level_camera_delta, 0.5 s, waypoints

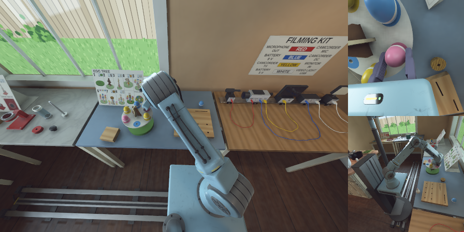R -189 624 574, -43 89 16, 37 1 93, 39. Base. Head 2 53. Camera 776, 0 80 61, 100 0 0

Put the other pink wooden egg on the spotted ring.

R500502500500500500513 B500500500 E500500
